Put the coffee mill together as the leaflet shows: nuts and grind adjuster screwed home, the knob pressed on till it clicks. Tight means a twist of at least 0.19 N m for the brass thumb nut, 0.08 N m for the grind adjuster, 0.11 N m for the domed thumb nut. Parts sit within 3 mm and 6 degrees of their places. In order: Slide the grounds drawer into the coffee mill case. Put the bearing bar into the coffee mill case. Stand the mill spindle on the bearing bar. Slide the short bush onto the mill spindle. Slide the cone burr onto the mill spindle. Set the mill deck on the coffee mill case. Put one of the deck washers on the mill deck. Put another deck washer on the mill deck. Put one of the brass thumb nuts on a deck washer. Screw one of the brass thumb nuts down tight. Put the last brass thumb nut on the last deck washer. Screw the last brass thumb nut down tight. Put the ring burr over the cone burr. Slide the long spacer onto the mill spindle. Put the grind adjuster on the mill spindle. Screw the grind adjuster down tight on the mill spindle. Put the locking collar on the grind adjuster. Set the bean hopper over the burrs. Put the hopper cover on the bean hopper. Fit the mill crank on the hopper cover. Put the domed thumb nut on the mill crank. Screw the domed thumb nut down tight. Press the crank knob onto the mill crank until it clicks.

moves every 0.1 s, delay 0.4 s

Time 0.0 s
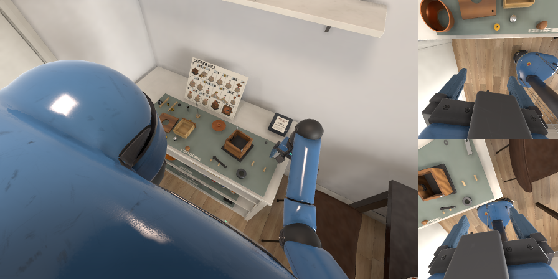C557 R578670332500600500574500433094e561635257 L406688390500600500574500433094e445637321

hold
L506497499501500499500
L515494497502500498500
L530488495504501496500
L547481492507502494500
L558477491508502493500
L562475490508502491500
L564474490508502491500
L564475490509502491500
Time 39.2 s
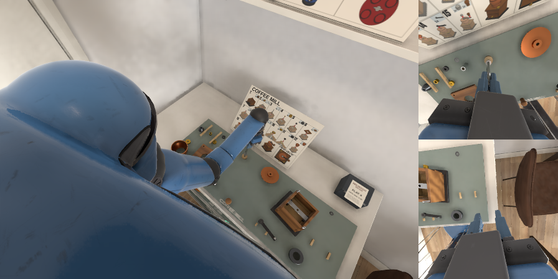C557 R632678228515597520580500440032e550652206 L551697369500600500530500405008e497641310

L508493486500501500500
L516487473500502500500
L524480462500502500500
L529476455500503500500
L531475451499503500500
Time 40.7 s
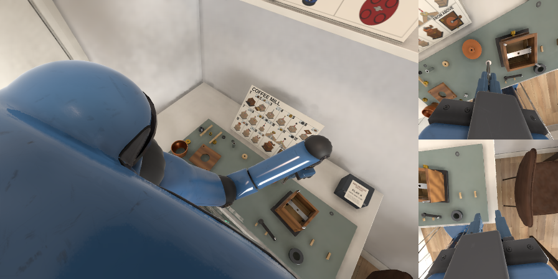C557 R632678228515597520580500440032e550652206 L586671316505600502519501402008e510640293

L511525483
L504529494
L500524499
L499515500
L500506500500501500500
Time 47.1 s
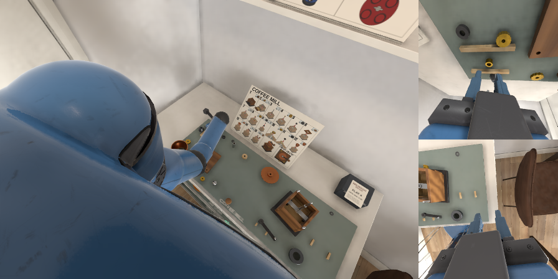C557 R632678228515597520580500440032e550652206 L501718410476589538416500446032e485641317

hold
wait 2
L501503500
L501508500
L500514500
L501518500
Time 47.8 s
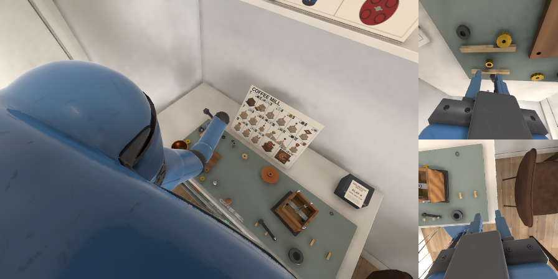C557 R632678228515597520580500440032e550652206 L501718410476589538416500446032e486641318

L501516499
L500510499
hold
hold
L500500500500500500480
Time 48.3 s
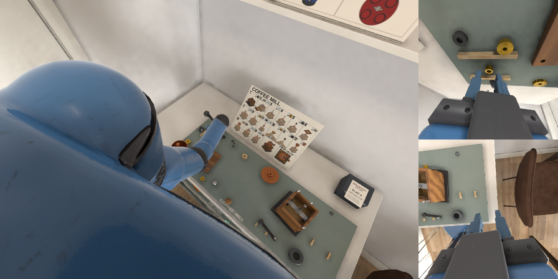C557 R632678228515597520580500440032e550652206 L501725410476589538416500446032e487639321

hold
L500500500
hold
hold
hold
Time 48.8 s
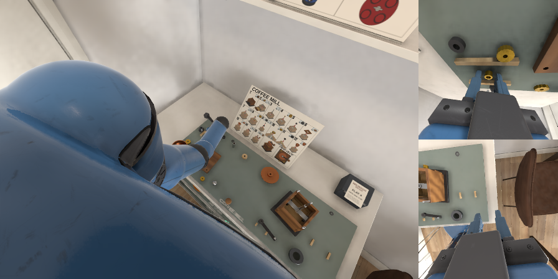C557 R632678228515597520580500440032e550652206 L501727410476589538416500446032e488638322

hold
L500496500
L500493500
L500489500
L500486500
L500488500
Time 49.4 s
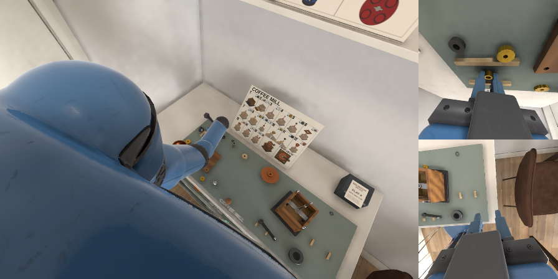C557 R632678228515597520580500440032e550652206 L501727410476589538416500446017e487639321

L499493499
L500496500
hold
hold
hold
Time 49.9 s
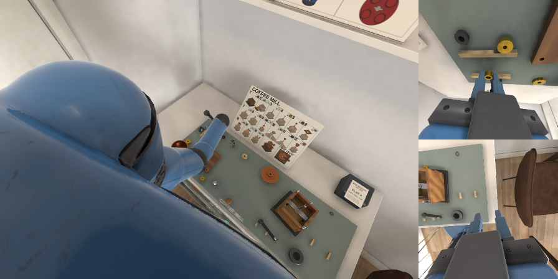C557 R632678228515597520580500440032e550652206 L501721410476589538416500446017e486641318

L505497493500502500500
L512493485500504500500
L523488473500506500500
L532483463500508500500
L537480456500510500500
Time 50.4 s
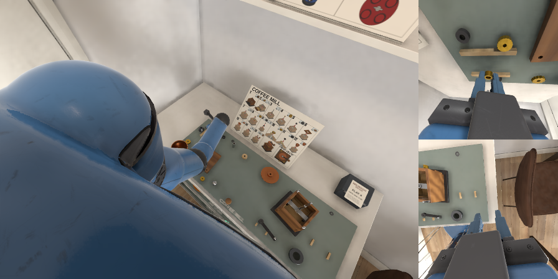C557 R632678228515597520580500440032e550652206 L501720410476589538416500446017e486640318

L540479454500511500500
L540479453500511500500
L540480453500511500500
L540480454500511500500
L540479454499511500500
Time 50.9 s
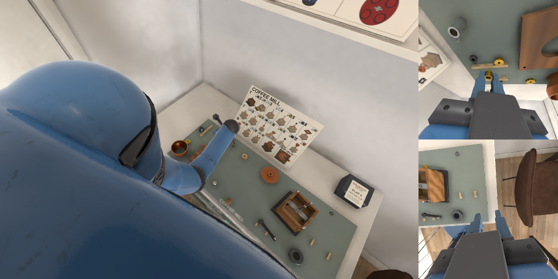C557 R632678228515597520580500440032e550652206 L515713394481589541409500458017e484647303

L541479453499511500500
L541479453500511500500
L541479453500511500500
L540479453499511500500
L541479453499512500500
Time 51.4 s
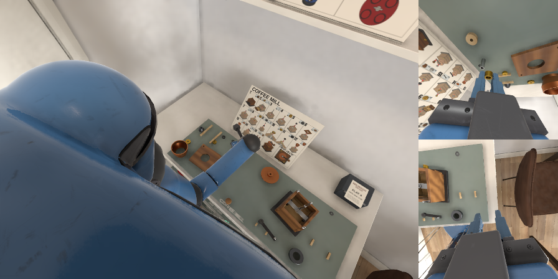C557 R632678228515597520580500440032e550652206 L538701368490589545402500478017e483650290

L541479453500512500500
L541479453500511500500
L541479453499511500500
L542478453499511499500
L542478452500511499500
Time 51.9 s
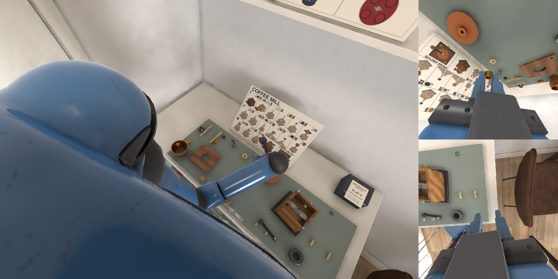C557 R632678228515597520580500440032e550652206 L563688339501589546400500502017e489649285

L541480452500511500500
L540483453499511500500
L535489459499510500500
L528496467500508500500
L518501479500505499500
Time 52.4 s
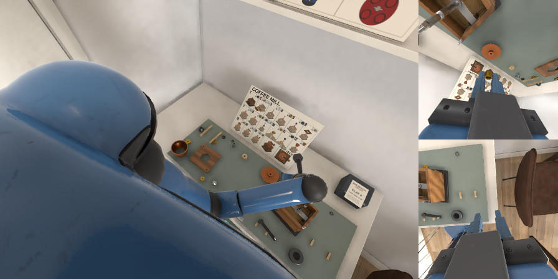C557 R632678228515597520580500440032e550652206 L583677315510588546402500521017e500646281

L509504489
L503503496499501500500
hold
hold
hold
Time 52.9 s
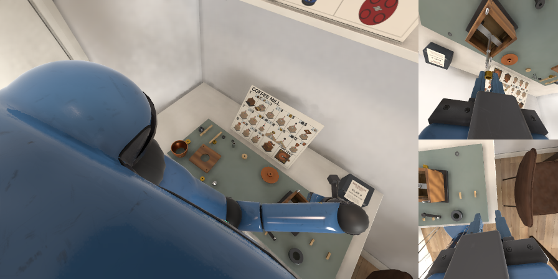C557 R632678228515597520580500440032e550652206 L600673296517588544407500536017e513640275

L500501500
L500502500
L500504500
L499506500
L499509500
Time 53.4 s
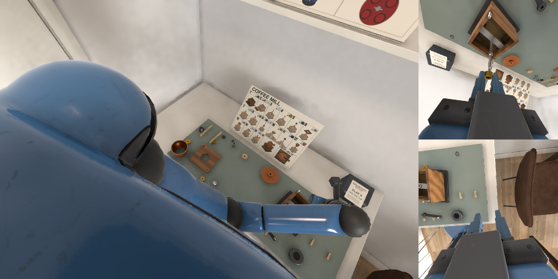C557 R632678228515597520580500440032e550652206 L601674294517589543407500537017e514640275

L500512500
L500514500
L500516500
L500516500
L500516500
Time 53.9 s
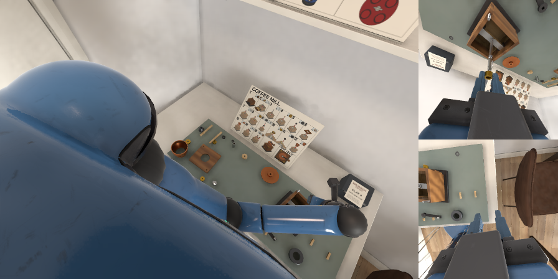C557 R632678228515597520580500440032e550652206 L601677294517589543407500537017e513640275

L500517500
L500519500
L500522500
L500525500
L500527500
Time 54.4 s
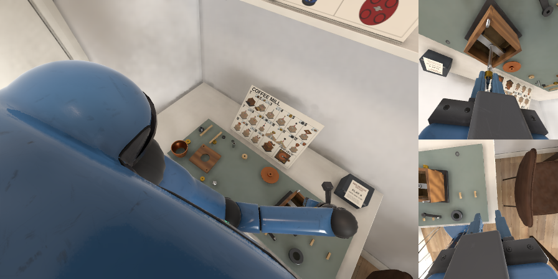C557 R632678228515597520580500440032e550652206 L601687294517589543407500537017e512641275

L500526500
L500523500
L500519500
L500512500
L500506500
